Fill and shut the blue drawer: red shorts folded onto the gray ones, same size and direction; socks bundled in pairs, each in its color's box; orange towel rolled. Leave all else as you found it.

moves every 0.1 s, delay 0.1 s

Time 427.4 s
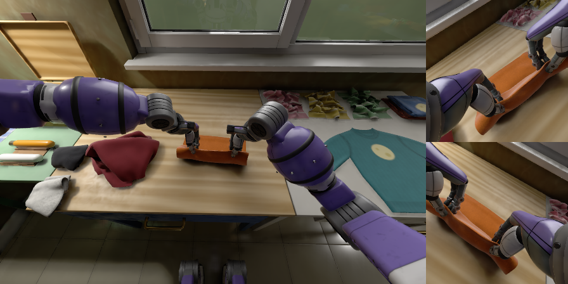C553 R518613319484595472495528596007t517533625i521554626m504555625r487552621e577590260 L482613324508594468470472409006t516469625i522448626m503448625r487448621e407533286 E500553

R503504518483497500500 L502505517484503504500
R502506517483497499500 L502506517484503504500
R502508516484497499500r500499500 L502508516484503505500
R502511516484497500500 L502511516484504505500
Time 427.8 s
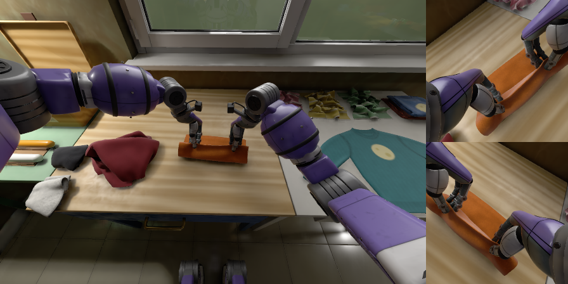C553 R519614326486584448490551586006t517533624i521554626m504555625r487552621e570585271 L483615331501585447469450420005t516469625i522448626m503448625r487448621e419535293 E500553

R502513515484497500500 L502514514485504504500
R502512512487498499500r500499500 L501513511488503504500
R502510508491499499500 L501510508491501503500
R501506504
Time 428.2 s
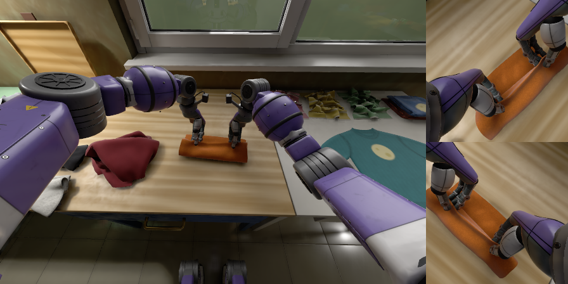C553 R520619331488570430487569571006t517534624i521554626m504555625r487551621e561577281 L484619336493570429469431435005t516468625i522448626m503448625r487448621e438544297 E500553

Rr500499500 L499502501499501501500
hold
R501501500500500500500
Rr500499500
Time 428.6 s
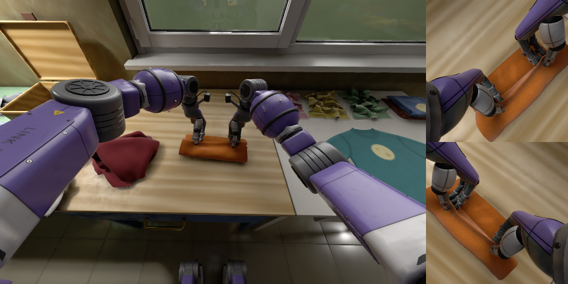C553 R520620332488567427487572568006t517534624i521554626m504555625r487550621e559576283 L484620337491567426469428438005t516468625i522448626m503448625r487448621e444546298 E500553

hold
L499499501
R502499504r500499499 L500498504501499500500
R502498508e502490506 L500497508
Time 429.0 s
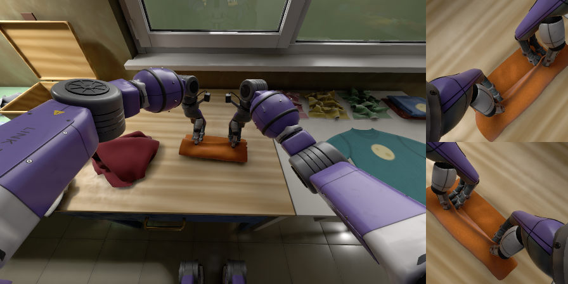C553 R520620332488567427487572568006t517534624i521554626m504555625r487549622e559576283 L484620337491567426469428438005t516468625i522448626m503448625r487448621e444546298 E500553

R502498512501500500500e502486509 L500498511501500500500
R503499514502500499500e499487508 L501499513502500499500
R503502514502501499500 L501502514
R503504514502501500500 L501504513502500500500
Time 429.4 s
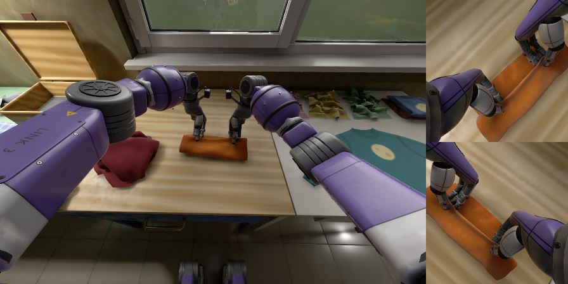C553 R520619337489568428487571569006t517534624i521554626m504555625r487548621e559571286 L484620342493568427469429437005t516468625i522448626m503448626r487448621e449547298 E500553

R503506512 L501505509
R502506509 L500504505e527507494
R502504504501500499500 L499503502501500500500e513503497
Lm501504498
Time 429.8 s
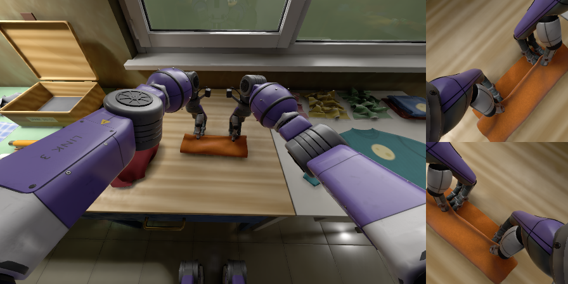C553 R521621342488569429487570570006t517534624i521554626m504555625r487548621e555567289 L485621345493569428469430436005t516468625i522448626m503448626r487448621e462550296 E500553

Rt499511497
hold
hold
R501499501502500500500t499507497i500496498m500500499r500504501 L499499503502499501500t499489497i499504499m500501499r500496501e482495504
R501496501505501500500t498495499i500508500m500510500r500512502 L499495503505499500500t499501499i500490501m500488501r500490501e456486508
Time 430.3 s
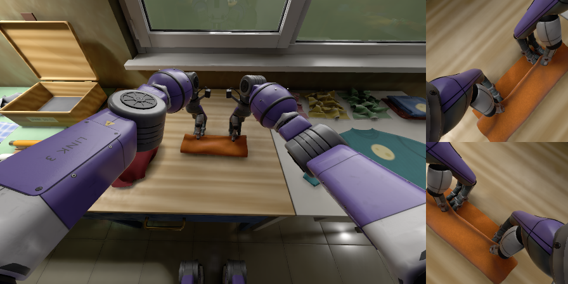C553 R521622342488570429487570571006t517534624i521554626m504556625r487548621e555567289 L485622345493570429469430435005t517468625i522448626m504448626r487448621e463551296 E500553

R501493501507502500500t498484500i500521500m500520500r499523502 L499492500507499498500t498514499i499480500m500479500r500480501e446481506
R501492500508501500500t498481501i500517500m500516500r500524500 L499491498508498497500t499519500i499477500m500477500r500478500
R501492499509501500500t499485501i500516500m500513500r501515499 L500491498509498497500t499515500i499484499m500485499
R501492500512502500500t500493500r501509499 L500490500512498496500i500491499r500491500
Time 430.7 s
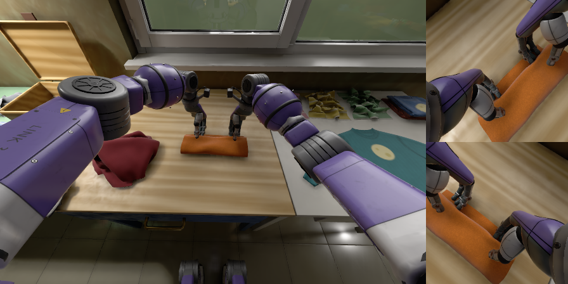C553 R522619342487576436488563577036t515521624i521572626m504573625r487571623e561571286 L485620346495576435469437429035t515479625i521430626m504428626r487429622e445544298 E500553

R500491501515503501500i500504500 L500490500514497495500
R500490500517503501500 L499490500516497495500
R501491500517503500500r500501500 L499490500516497495500
R501493500516503500500 L500491500515497495500e476483493
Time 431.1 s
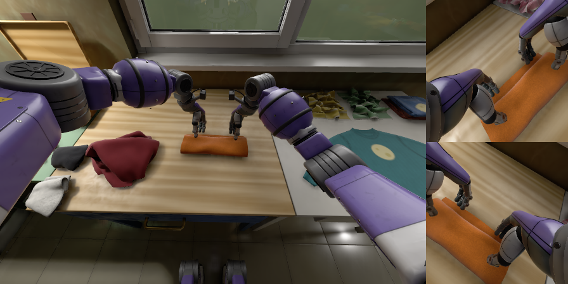C553 R522616343485588455491544589050t515514624i521579626m504579625r488579622e569576279 L485616347502588453468456416050t515486625i521421626m504421625r487420622e429537296 E500553

R501494500516503501500 L499493500516497495500e477485492
R500494500516503501500 L499494501516497496500
R500494502514503500500 L500495501514497496500
R501493505508501500500 L501493505508498497500
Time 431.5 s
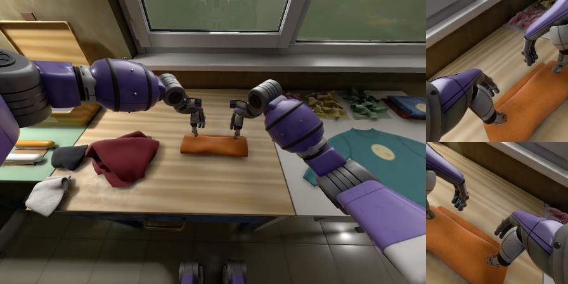C553 R522613344483596479496521598050t515514624i521579626m504579625r488580622e575581272 L485613348510596475470479407050t515486625i521421625m504421625r487420622e419531293 E500553

R501494507 L501493507
L501496505
hold
hold
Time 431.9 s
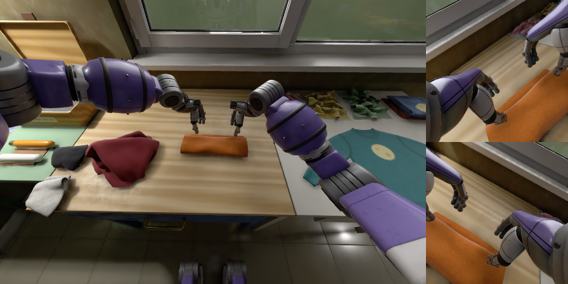C553 R522610347483598486497514599050t515514624i521579626m504579625r488580622e576581272 L485610350513598482471487405050t515486625i521421625m504421625r487420622e417530292 E500553

R499499496501501500500i500501500m500501500r500501500 L499500496501500500500m500499500
R499498491503501500500t500494500i500507500m500507500r500507500 L499499491502500500500t500506500i500494500m500494500r500494500
R499498487504501500500t500488500i500512500m500512500r500512500 L498499488503499499500t500511500i500489500m500488500r500489500e490496495
R498499486504501500500t500484500i500515500m500516500r500515500 L498499486504499499500t500516500i500484500m500484500r500485500e489497494
